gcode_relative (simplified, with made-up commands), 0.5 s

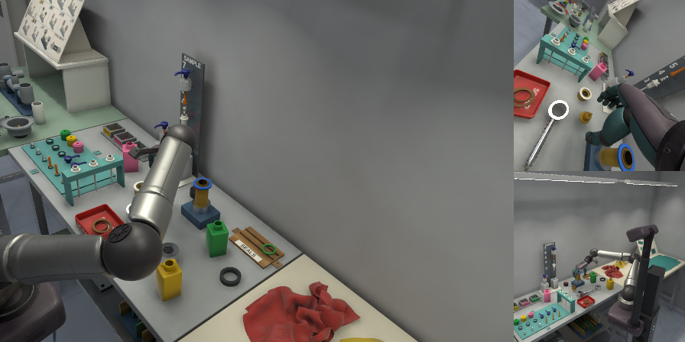R 523 5 159, 6 7 -100, 45 89 9, 67, tips 15 6 124, 21 88 126, 4 88 125, -12 89 121, -27 89 109. Base. Camera -160 -702 857, 72 41 -55, 56 -82 13

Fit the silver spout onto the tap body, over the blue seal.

G91 G1 X-32.0 Y31.1 Z-34.4 A0.3 B-1.6 C19.1 S67.3
